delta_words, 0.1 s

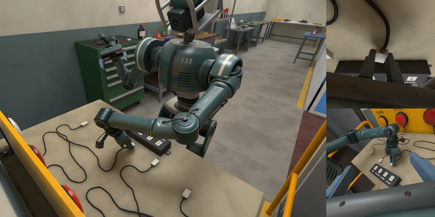R -228 286 847, 28 30 -91, -94 28 -20, 110. L -128 575 592, 35 90 27, -54 -4 84, 21. Base. Camera 611, 2 53 85, 100 -4 0

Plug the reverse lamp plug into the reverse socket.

R right 0 L right 1 up 12 away 1 cw 4 tipleft 7 close 21 B500500500
